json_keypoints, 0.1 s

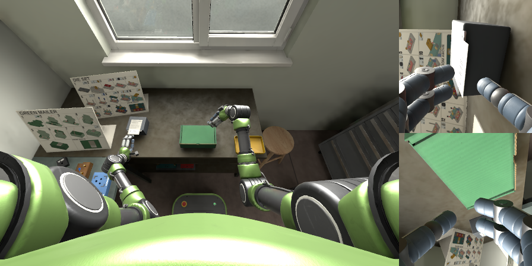R 577 -72 934, 3 61 -79, -94 28 18, 19, tips 0 -18 145, 12 18 147, -12 18 147. L 506 436 834, 97 -3 -24, -24 1 -97, 24, tips 0 21 146, 12 -20 146, -12 -20 147. Base. Head 0 62. Camera 97 1 1688, 47 0 -88, 0 -100 0
{"right": {"points": [572.8, -145.7, 1028.5, 595.1, -77.6, 930.3, 558.7, -66.7, 937.1], "thumb": [0.0, -18.1, 145.4], "index": [11.5, 17.5, 146.8], "middle": [-11.5, 17.7, 146.9]}, "left": {"points": [389.3, 440.1, 863.3, 500.4, 436.1, 813.3, 510.9, 435.7, 855.6], "thumb": [0.0, 20.9, 145.6], "index": [11.5, -19.6, 146.3], "middle": [-11.5, -20.1, 146.5]}, "base": [0.0, 0.0, 0.000], "head": [-0.001, 1.082]}

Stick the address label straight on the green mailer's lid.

{"right": {"points": [572.9, -145.7, 1028.4, 595.3, -77.6, 930.2, 558.7, -66.7, 937.1], "thumb": [0.0, -18.4, 145.6], "index": [11.5, 17.8, 146.9], "middle": [-11.5, 17.9, 146.8]}, "left": {"points": [404.9, 440.6, 858.7, 516.0, 437.5, 808.4, 526.6, 437.3, 850.9], "thumb": [0.0, 20.4, 145.5], "index": [11.5, -19.3, 146.6], "middle": [-11.5, -19.4, 146.7]}, "base": [0.1, -0.1, 0.000]}
